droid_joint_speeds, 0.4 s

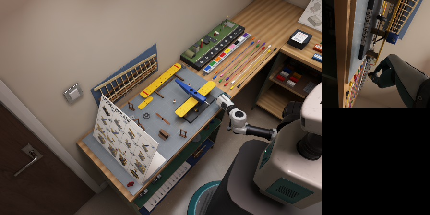R joints -27 20 108 -62 -51 18, 322 -454 950, 9 -93 -36, 100 7 7, 0, tips 15 37 124, 16 57 125, 6 45 63, -10 42 56, -22 42 51. Torso joints 449. Base. Camera 212 444 2071, 30 -48 -82, -87 -48 -4

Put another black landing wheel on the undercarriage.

[0.02, -0.03, 0.01, -0.05, -0.07, 0.68, 1.00, 0.000, 0.000, 0.000, 0.000, 0.000, 0.000, 0.000, 0.000, 0.000, 0.000, 0.000, 0.000, 0.000, 0.000, 0.000, 0.000, 0.000, 0.000, 0.000]
